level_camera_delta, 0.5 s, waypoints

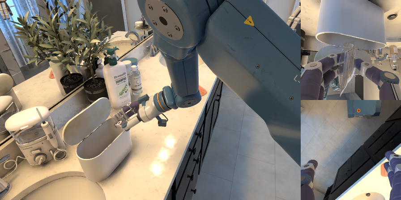R 544 255 747, 0 100 0, -94 0 -33, 126, tips 0 -75 146, 12 74 147, -12 74 147. L -127 416 482, -86 49 12, -14 -1 -99, 11, tips 0 15 144, 12 -14 146, -12 -13 145. Camera 1493, -4 58 82, 100 7 0

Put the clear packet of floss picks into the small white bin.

R500500500500500500500 L444499492502498507489t500492497i500506498m500505498
